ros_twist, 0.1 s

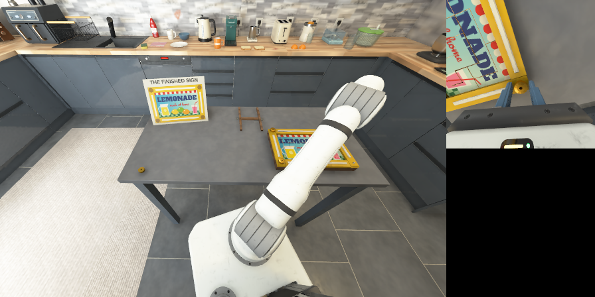R 371 -613 55, -1 0 -100, 85 -52 -1, 34. Base. Head -18 50. Camera -3 126 595, 61 -20 -77, -31 -95 0

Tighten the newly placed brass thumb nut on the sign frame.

twist: {linear: {x: 0.000, y: 0.000, z: 0.000}, angular: {x: 0.00, y: 0.00, z: 2.21}}
gripper: {position: 0.034}
cmd_vel: {linear: {x: 0.000, y: 0.000}, angular: {z: 0.00}}
head: {pan: 0.00, tilt: 0.00}
